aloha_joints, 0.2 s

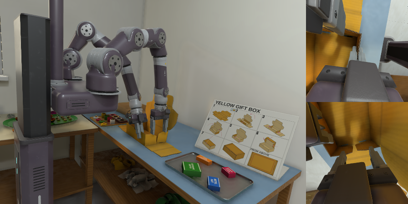R joints -13 50 17 99 -1 11 -69, 440 -103 80, 4 1 -100, 99 -11 4, 71. L joints -24 27 82 50 65 26 -133, 362 -43 41, -3 -42 -91, -99 10 -1, 7. Torso joints 764. Base. Camera -280 -881 435, 64 75 -18, 77 -63 9
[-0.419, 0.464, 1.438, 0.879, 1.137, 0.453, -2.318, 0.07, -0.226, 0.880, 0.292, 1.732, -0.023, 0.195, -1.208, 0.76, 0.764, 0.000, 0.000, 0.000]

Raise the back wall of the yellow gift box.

[-0.416, 0.501, 1.419, 0.865, 1.122, 0.461, -2.311, 0.00, -0.232, 0.896, 0.308, 1.742, -0.001, 0.195, -1.223, 0.78, 0.762, 0.000, 0.000, 0.000]
